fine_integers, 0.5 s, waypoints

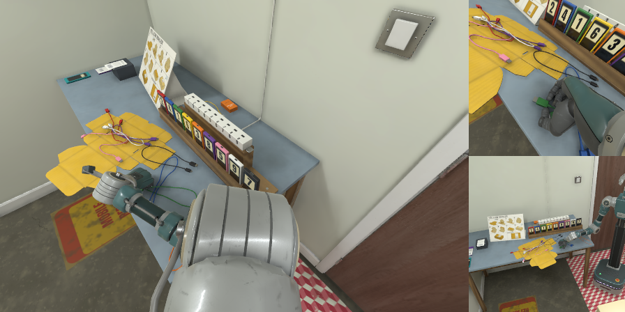R 458 -501 796, 29 -9 -95, -32 -95 0, 7, tips 18 31 106, 18 63 108, 6 43 74, -10 40 66, -22 39 60. Base. Head -85 48. Camera 59 -83 1471, 6 -67 -74, -100 -9 0
45811,-50069,79584,30215,-4922,4681,731,1783,3093,10635,1800,6327,10786,611,4322,7416,-991,3988,6571,-2163,3879,5974,0,0,0,-14823,8342

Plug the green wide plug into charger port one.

44786,-49667,79204,30230,-4922,4638,528,1697,3280,10613,1806,6016,10765,607,4334,7439,-1002,4024,6571,-2141,3881,5987,16,0,-2,-14823,8339
